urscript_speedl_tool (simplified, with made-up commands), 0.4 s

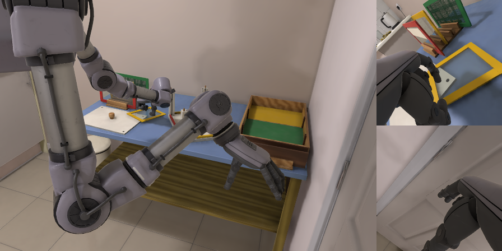R 171 448 548, 7 98 -19, 97 -11 -23, 96, tips 15 -12 123, 26 105 124, 5 106 125, -16 106 122, -40 102 103. L -183 628 1323, -9 99 8, 72 12 -68, 18, tips 16 -23 109, 23 -69 109, 5 -44 74, -11 -40 66, -27 -37 59. Base. Camera 673, 2 46 89, 100 -4 0

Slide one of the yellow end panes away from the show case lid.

right: speedl(in_tool([0.000, 0.000, 0.000, 0.00, 0.00, 0.00]), a=5)
right: rq_move(0)
right: set_thumb([0.000, 0.000, 0.000])
right: set_index([0.000, 0.000, 0.000])
right: set_middle([0.000, 0.000, 0.000])
right: set_ring([0.000, 0.000, 0.000])
right: set_little([0.000, 0.000, 0.000])
left: speedl(in_tool([-0.002, 0.008, 0.062, 0.00, 0.00, 0.00]), a=5)
left: rq_move(208)
left: set_thumb([0.000, 0.000, 0.000])
left: set_index([0.000, 0.000, 0.000])
left: set_middle([0.000, 0.000, 0.000])
left: set_ring([0.000, 0.000, 0.000])
left: set_little([0.000, 0.000, 0.000])
set_base([0.000, 0.000, 0.000])
